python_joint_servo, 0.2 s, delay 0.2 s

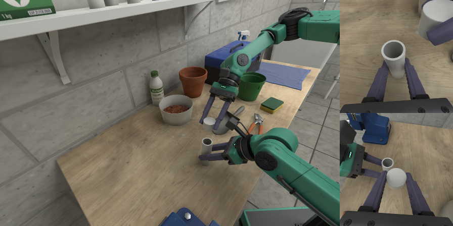R joints 82 82 -104 106 -61 28 -48, 487 -176 138, 49 56 -67, 75 -67 -1, 40. L joints 30 11 -50 92 -165 55 19, 505 -123 49, 63 -44 -64, -58 -82 0, 31. Torso joints 838. Camera 594 224 500, 4 -79 -61, -100 1 -8
right.servo_j([1.428, 1.425, -1.814, 1.855, -1.064, 0.493, -0.840])
right.gripper.move(0.040)
left.servo_j([0.523, 0.198, -0.870, 1.601, -2.871, 0.953, 0.324])
left.gripper.move(0.031)
torso.move(0.838)

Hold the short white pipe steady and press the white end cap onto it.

right.servo_j([1.414, 1.407, -1.792, 1.871, -1.013, 0.542, -0.942])
right.gripper.move(0.030)
left.servo_j([0.523, 0.198, -0.870, 1.602, -2.873, 0.952, 0.325])
left.gripper.move(0.022)
